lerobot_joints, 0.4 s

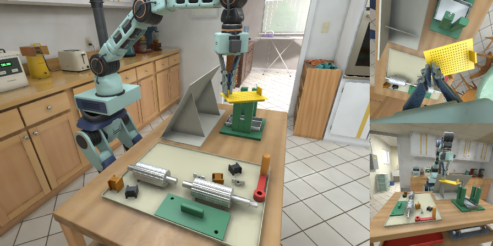R joints 2 47 -14 45 10 89 46, 660 -86 261, -1 -1 -100, 85 53 -1, 4. Torso joints 383. Base. Camera 824 -807 487, -38 81 -44, 91 41 -3
{"j1.pos": 1.7, "j2.pos": 47.4, "j3.pos": -14.4, "j4.pos": 45.0, "j5.pos": 9.9, "j6.pos": 88.7, "j7.pos": 46.0, "grip.pos": 3, "t1.pos": 382.9, "forward.pos": 0.0, "left.pos": 0.0, "turn_left.pos": 0.0}

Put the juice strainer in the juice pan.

{"j1.pos": -9.8, "j2.pos": 46.5, "j3.pos": -17.1, "j4.pos": 45.0, "j5.pos": 12.3, "j6.pos": 90.2, "j7.pos": 76.7, "grip.pos": 0, "t1.pos": 383.0, "forward.pos": -0.1, "left.pos": -0.2, "turn_left.pos": 0.0}
